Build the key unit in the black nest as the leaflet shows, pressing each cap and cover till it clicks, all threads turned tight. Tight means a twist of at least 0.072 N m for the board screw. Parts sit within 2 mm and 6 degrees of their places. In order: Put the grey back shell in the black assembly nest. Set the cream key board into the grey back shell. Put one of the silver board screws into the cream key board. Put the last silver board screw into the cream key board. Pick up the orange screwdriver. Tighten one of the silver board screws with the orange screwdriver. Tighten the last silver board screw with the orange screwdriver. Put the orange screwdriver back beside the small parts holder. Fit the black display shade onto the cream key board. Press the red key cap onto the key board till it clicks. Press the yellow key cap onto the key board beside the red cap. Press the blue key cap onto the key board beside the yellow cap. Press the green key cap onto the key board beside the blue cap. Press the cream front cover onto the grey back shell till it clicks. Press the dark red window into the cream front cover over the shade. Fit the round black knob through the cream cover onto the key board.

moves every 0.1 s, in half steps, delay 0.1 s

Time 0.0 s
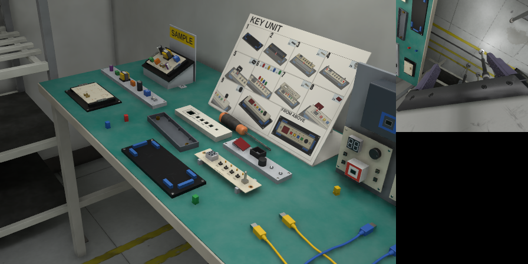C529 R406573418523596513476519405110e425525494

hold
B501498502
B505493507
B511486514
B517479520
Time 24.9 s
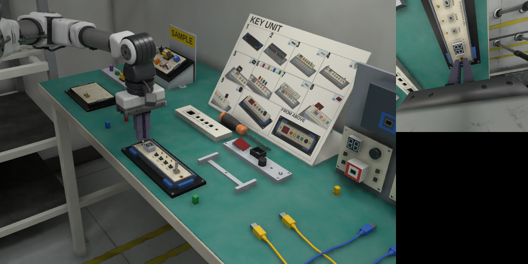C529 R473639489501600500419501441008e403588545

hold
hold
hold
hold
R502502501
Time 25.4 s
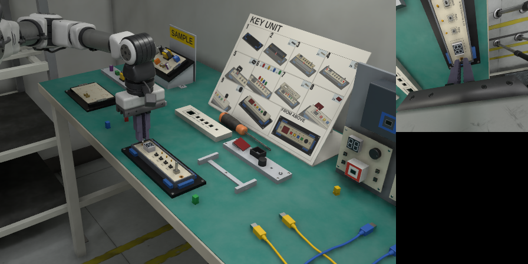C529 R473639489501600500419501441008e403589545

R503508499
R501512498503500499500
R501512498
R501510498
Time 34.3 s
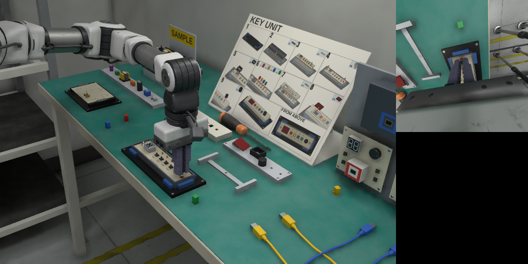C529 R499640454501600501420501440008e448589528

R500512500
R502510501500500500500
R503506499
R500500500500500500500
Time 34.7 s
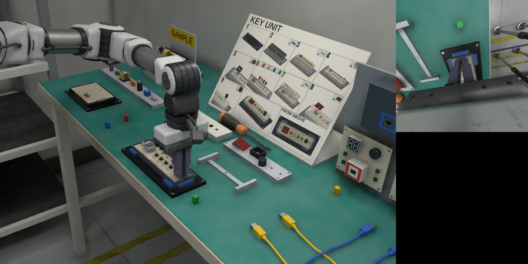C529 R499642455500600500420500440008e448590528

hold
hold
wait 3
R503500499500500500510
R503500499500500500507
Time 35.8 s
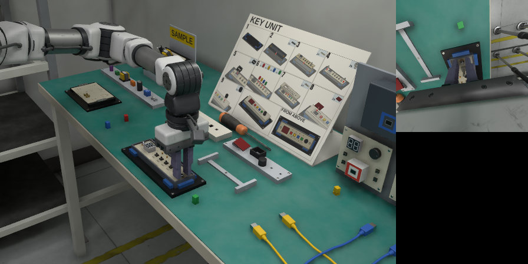C529 R500642454500600500420500440015e448590528

hold
hold
R500488500
R502476501
R504462508
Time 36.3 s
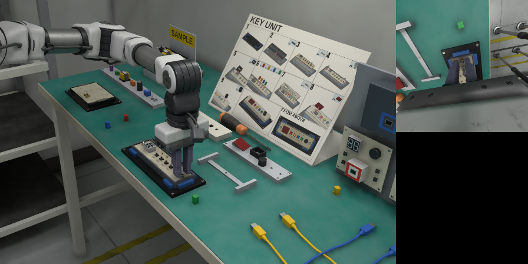C529 R500639455500600500420500440015e448589528

R508458520498500499503
R518468544497500498500
R527486567495500497506
R535498584495500497500
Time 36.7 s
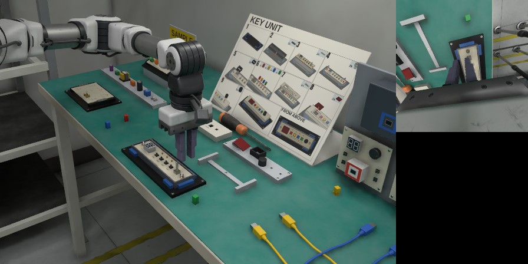C529 R503633463502600497420500440021e444585532

R538504594495500497504e452508528
R538504596495500494500e456510521
R539506595495500494504
R541504596493500495500
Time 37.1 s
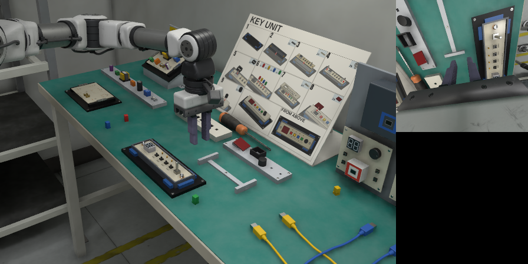C529 R511634483505600493420500440029e434586537

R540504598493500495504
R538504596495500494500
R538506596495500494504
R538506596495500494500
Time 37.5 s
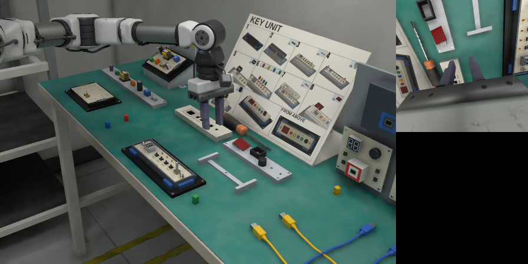C529 R519634504509599488420500440037e430587539

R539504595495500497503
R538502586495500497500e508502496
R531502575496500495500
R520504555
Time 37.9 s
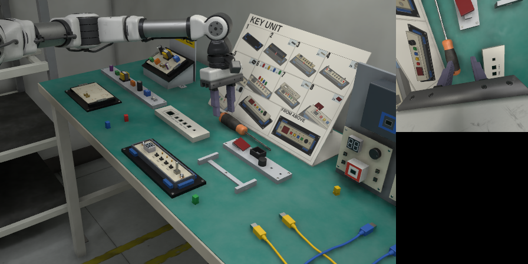C529 R527635523511598483420499441040e431587538

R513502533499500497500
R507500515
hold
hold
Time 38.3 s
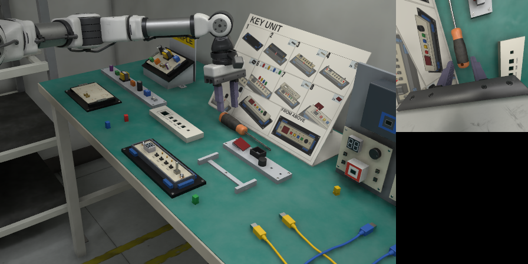C529 R529635527513598483419500441040e432586538

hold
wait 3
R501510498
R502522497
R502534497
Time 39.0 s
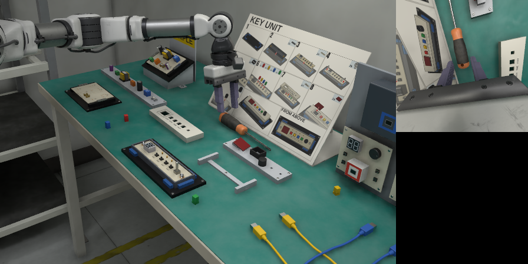C529 R529638527513598483419500441040e432587538

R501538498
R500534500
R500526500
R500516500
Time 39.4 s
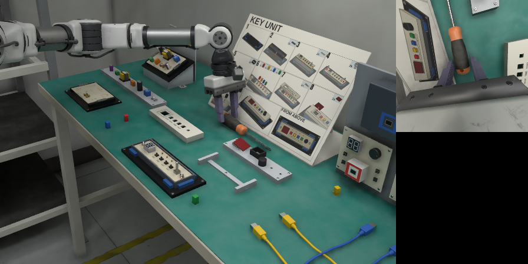C529 R529644527513598483420500441040e432590537

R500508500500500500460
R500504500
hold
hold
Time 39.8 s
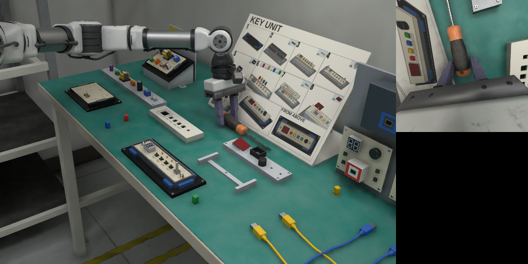C529 R529646527513598483420500441040e432591537

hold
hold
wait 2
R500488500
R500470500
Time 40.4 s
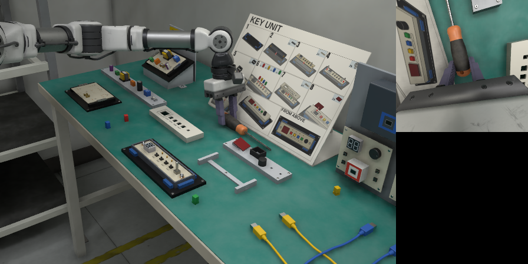C529 R529645527512598483420500441032e432591537

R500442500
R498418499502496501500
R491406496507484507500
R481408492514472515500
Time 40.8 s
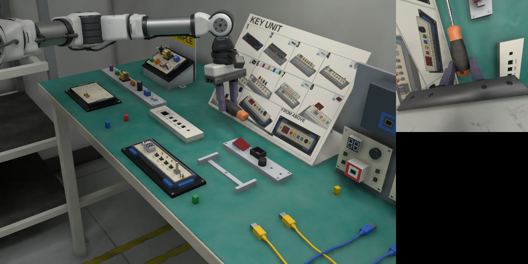C529 R528630526511598486423500437032e433582539

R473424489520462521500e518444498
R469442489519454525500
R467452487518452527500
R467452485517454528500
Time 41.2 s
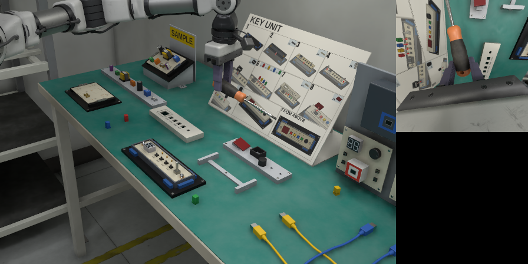C529 R522616524496600501446499416032e437571538

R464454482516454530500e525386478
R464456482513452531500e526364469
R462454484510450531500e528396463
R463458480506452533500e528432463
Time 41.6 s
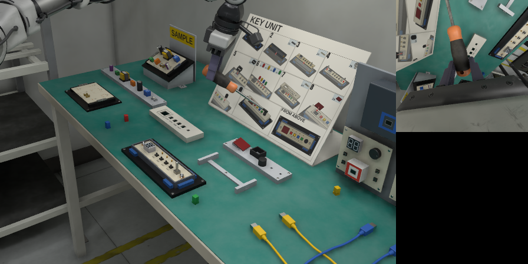C529 R514607519471596505479499402032e443549532

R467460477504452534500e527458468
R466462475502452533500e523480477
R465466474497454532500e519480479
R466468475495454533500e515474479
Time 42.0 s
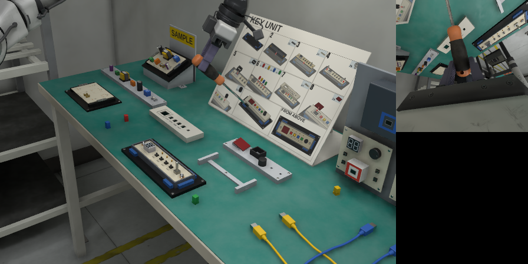C529 R506599514449585492514499401032e447542526

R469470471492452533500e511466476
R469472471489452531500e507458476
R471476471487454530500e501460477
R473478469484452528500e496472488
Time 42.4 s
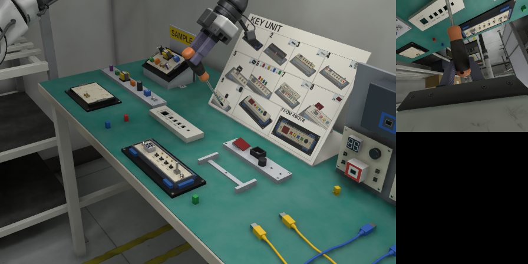C529 R500593508437570466547499412032e449534521

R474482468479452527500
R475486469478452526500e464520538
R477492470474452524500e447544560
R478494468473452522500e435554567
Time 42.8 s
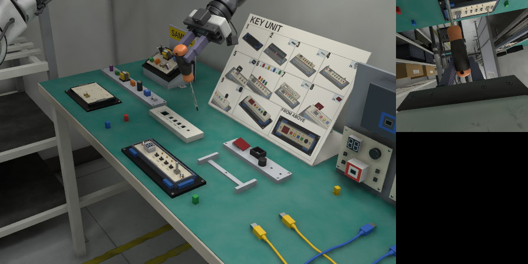C529 R495590501443550435575499434032e442537527

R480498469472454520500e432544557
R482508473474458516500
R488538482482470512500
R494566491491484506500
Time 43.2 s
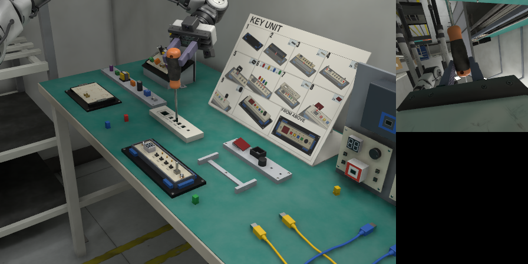C529 R491593496460531414591500458032e430545537

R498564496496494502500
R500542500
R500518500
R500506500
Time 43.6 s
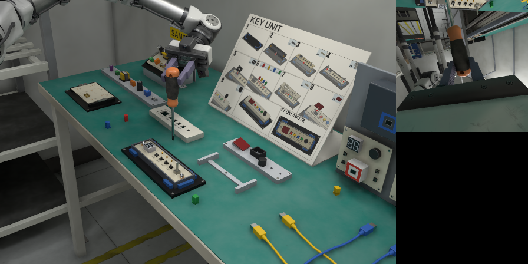C529 R491602495463529412592500461032e430551539

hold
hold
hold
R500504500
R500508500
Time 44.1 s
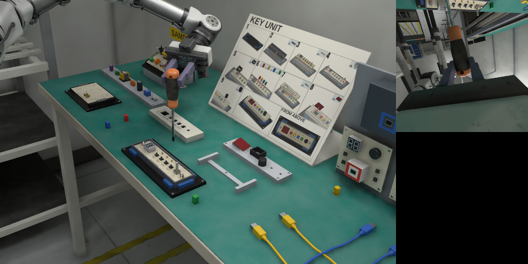C529 R491603496463529412592500461032e430551539

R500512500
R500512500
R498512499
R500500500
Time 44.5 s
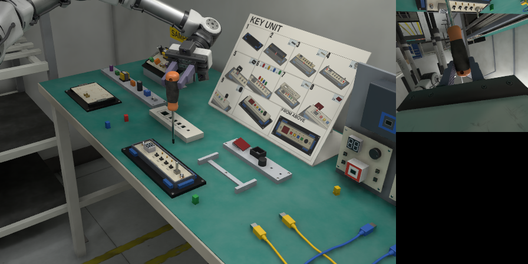C529 R491604495463529412592500461032e431552539

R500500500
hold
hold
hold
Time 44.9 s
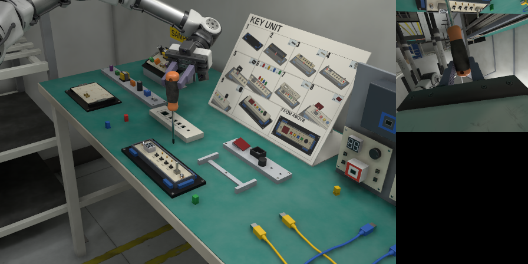C529 R491604495463529412592500461032e431552539

hold
R500502500500500500508
R503504499503500499500
R502506501517500492500
R501508503533500487500
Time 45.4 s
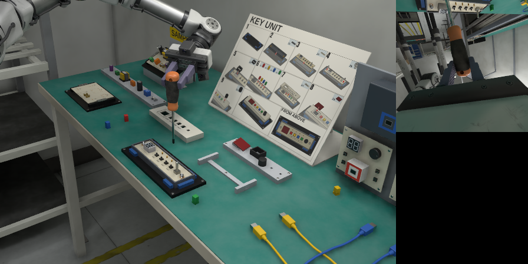C529 R491604495463533413592500461033e430550539

R501510503541500482508e473448496
R502510504543500483500e466468504
R502510504541500482500e464478507
R501510506541500482500e464482507
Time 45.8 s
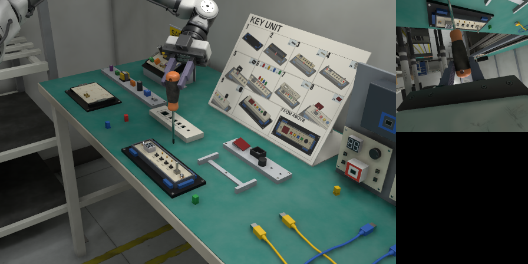C529 R491605496469562428592500461033e424542539

R502508504541500482500e465484505
R502506504541500482500e468486505
R503506502541500482508e473488504
R502504504541500482500e475492505
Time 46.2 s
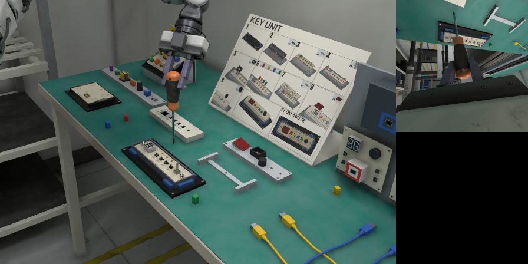C529 R491607496479584450592500461032e417539540

R502504501540500481500e478496504
R503504502540500481500e481498504
R502504504540500481500e489502502
R502504504540500481500e492508504
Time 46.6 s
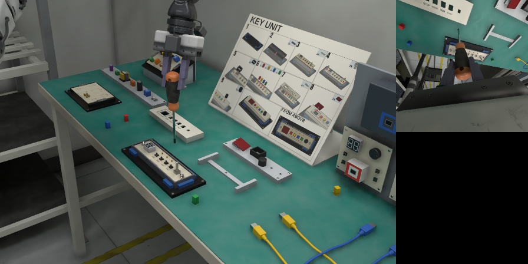C529 R492608497490597478592500461032e414538540

R502504504540500484500e499510504
R503504502537500484500e505510503
R502502501524502490500
hold
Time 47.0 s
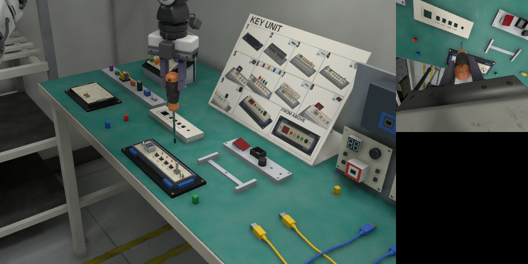C529 R492608497501600503592500461032e414540541

R500502500501500498500
hold
hold
R502502501500500500490
R502500501
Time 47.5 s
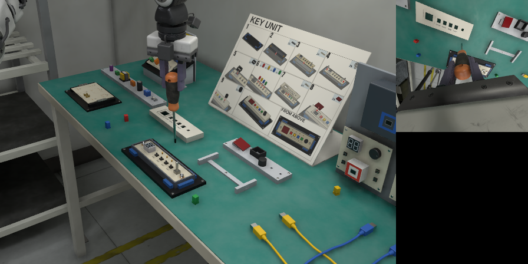C529 R492608497501600503592500461032e414539540

hold
hold
R500494500
R500488500
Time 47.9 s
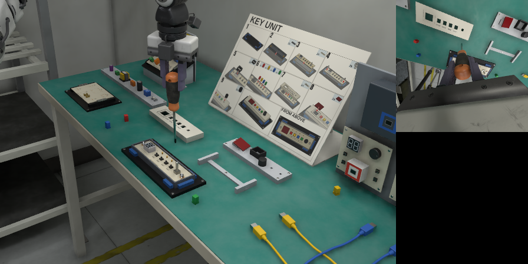C529 R492608498501600503592500461031e414539540

R500486500e497500501
R500486500e500502500
hold
hold
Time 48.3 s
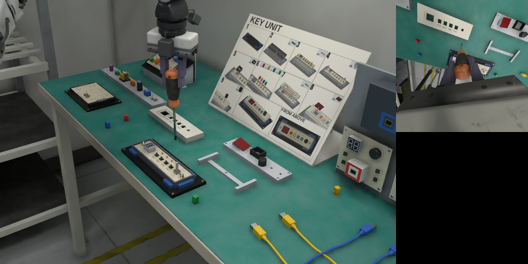C529 R492605498501600503592500461031e414539540

hold
R494490498497494501500e493504503
R486478495494484501500e488512507
R474464492493474503500e479514510
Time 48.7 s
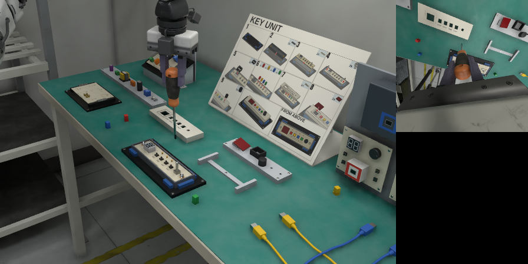C529 R491604497501600502593500464031e413540541

R463458487492464502500e467500506
R450468478494458501500e454484503
R439482468497458501500e455478498
R442492465499464502500e464496502
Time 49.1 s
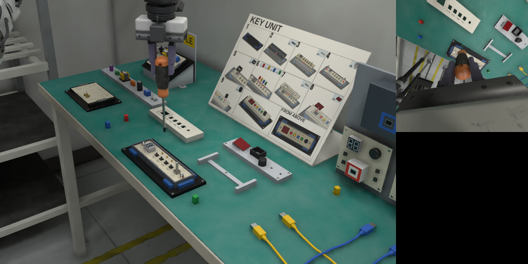C529 R482597494501600498600499490031e404538542

R451498472499468502500e476514507
R468508483499474502500e485518507
R484514491499480502500e491506503
R495512497500488500500
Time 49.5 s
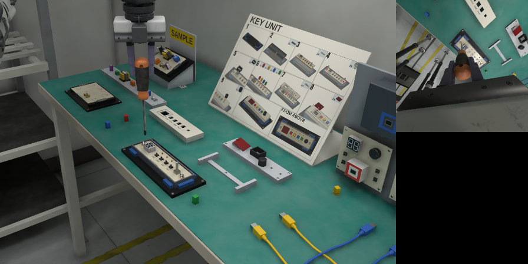C529 R473597488501600498599500512031e400540543

hold
hold
R500500500
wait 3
R500502500
R500506500
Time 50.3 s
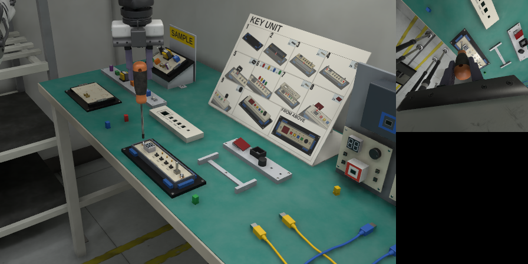C529 R473598488501600498599499516031e400540543

R499510502
R499512502
R499510502
R500510500
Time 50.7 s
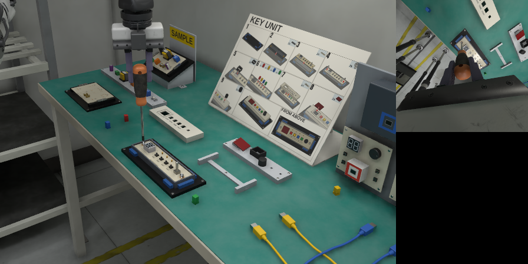C529 R473601488501600498599500516031e400541543

R500512500
R500512500
R500500500
hold
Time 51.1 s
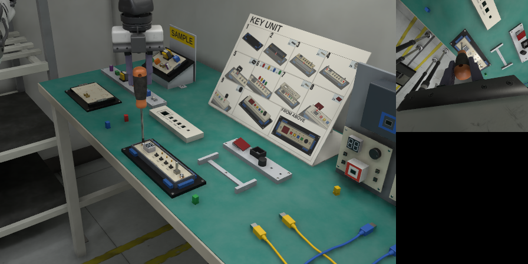C529 R473602488501600498599499516031e400541543

hold
hold
hold
hold
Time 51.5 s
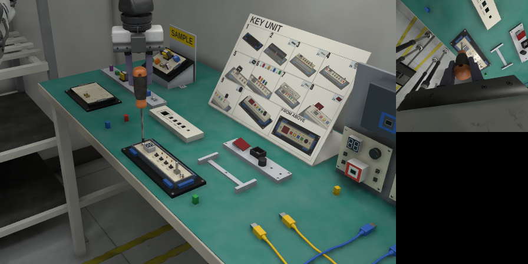C529 R473602488501600498599499516031e400541543

R500504500499548502500
R500506500500596500500
R500506500500614500500
R500506500500616500500e517550511
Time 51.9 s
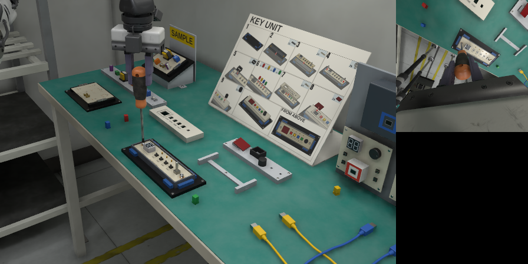C529 R473602488499600498593500462031e402547545

R500508500500618500500
R500508500500618500500
R500508500498618499500
R499508502498618499500e506522502
